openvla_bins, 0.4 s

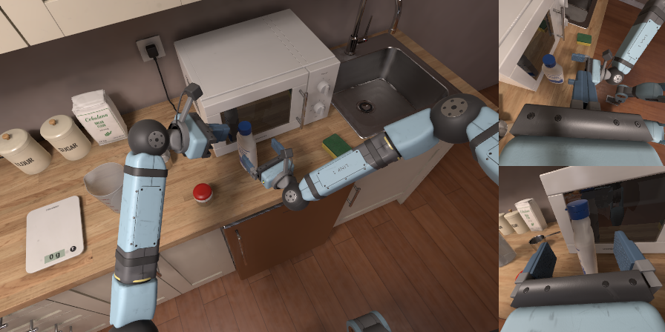R 33 -39 870, -54 -71 45, 84 -48 26, 94. L -64 -77 677, 76 -14 64, 54 69 -48, 0. Camera 874, -6 -55 -83

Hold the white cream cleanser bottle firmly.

109 122 177 115 138 126 255 128 128 128 128 128 128 1
